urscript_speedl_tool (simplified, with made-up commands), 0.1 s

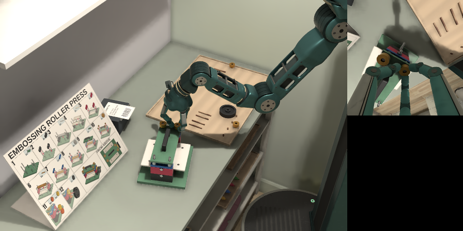R 28 1168 1321, 1 100 0, 99 -1 -13, 20, tips 0 -20 152, 16 9 151, -15 9 151. Base. Camera 1303, 1 65 76, 100 -1 0

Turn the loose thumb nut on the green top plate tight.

speedl(in_tool([0.000, 0.000, 0.000, 0.02, 0.01, 1.04]), a=5)
rq_move(246)
set_thumb([0.000, 0.000, 0.000])
set_index([0.000, 0.000, 0.000])
set_middle([0.000, 0.000, 0.000])
set_base([0.000, 0.000, 0.00])
